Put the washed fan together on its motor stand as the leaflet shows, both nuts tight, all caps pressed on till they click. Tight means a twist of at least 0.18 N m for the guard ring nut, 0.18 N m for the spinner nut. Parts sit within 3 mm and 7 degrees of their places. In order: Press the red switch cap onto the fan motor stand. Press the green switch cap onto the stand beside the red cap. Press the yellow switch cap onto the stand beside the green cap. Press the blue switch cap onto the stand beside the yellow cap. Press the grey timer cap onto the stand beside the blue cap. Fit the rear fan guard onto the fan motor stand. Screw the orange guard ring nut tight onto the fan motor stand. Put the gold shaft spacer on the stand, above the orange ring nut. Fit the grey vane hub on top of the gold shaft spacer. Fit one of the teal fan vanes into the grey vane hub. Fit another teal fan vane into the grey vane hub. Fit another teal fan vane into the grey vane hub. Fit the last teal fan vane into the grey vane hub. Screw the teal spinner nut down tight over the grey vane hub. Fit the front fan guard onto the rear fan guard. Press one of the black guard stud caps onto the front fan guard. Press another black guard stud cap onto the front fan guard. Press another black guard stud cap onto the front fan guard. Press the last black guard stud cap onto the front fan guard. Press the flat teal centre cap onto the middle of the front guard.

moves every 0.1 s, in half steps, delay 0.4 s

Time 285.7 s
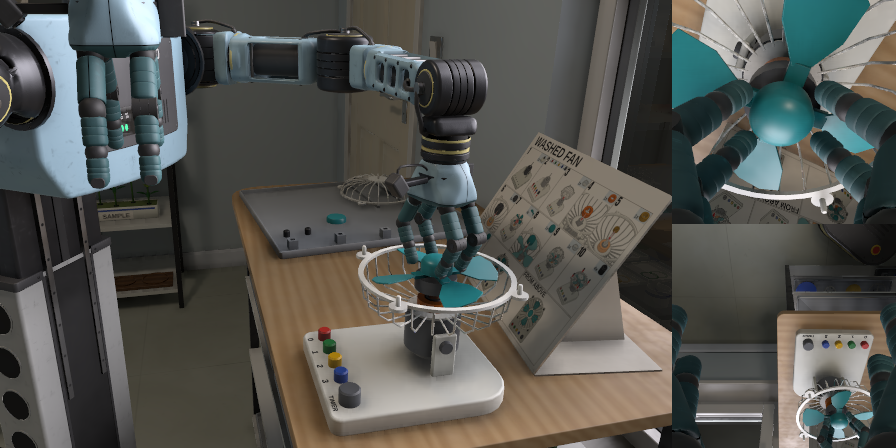C520 R456526371500600500474499597112t519434631i519566631m481566631r481434631e387491345 L533574426500600500438500579036t518526631i519474631m481474631r481526631e502517497

L498498502498334500500
L498500502498334500500
L498500502498334500500
Re502500500 L498500502500334500500e499492494
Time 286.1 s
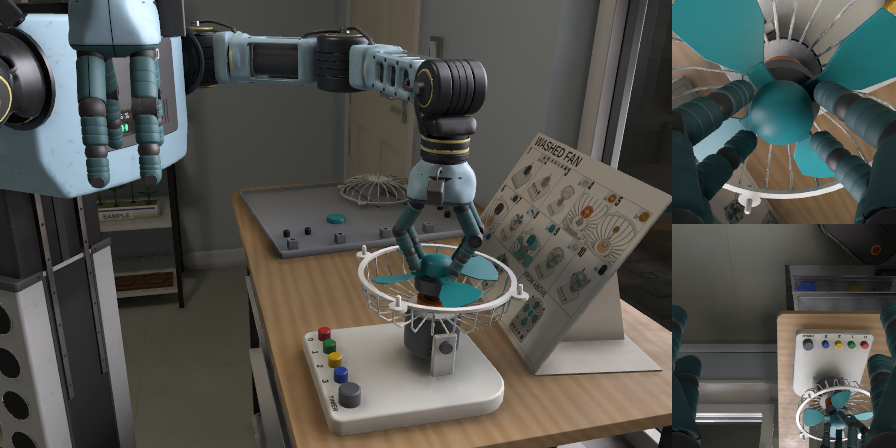C520 R456526371500600500474500597112t519434631i519566631m481566631r481434631e387491345 L533574426500600500401500517035t518525631i519474631m481474631r481526631e502517496

L498498502500334500500
L498498502500334500500
L500498502500334500500
L500498502500334500500
